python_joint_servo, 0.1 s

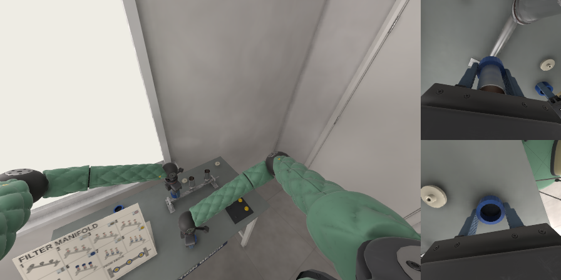R joints 62 27 -115 112 49 -68 14, 468 -4 818, 0 0 -100, -100 8 0, 54. L joints 75 28 -110 95 -108 65 14, 721 50 908, 0 0 -100, -85 -52 0, 55. Torso joints 935. Base. Camera 151 -23 1710, 78 -22 -59, -27 -96 0
right.servo_j([1.087, 0.470, -2.015, 1.957, 0.862, -1.191, 0.238])
right.gripper.move(0.054)
left.servo_j([1.306, 0.492, -1.915, 1.651, -1.878, 1.132, 0.252])
left.gripper.move(0.055)
torso.move(0.935)
base.move(0.000, 0.000, 0.000)

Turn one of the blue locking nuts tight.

right.servo_j([1.087, 0.470, -2.015, 1.956, 0.862, -1.190, 0.237])
right.gripper.move(0.044)
left.servo_j([1.344, 0.480, -1.968, 1.651, -1.850, 1.096, -0.226])
left.gripper.move(0.045)
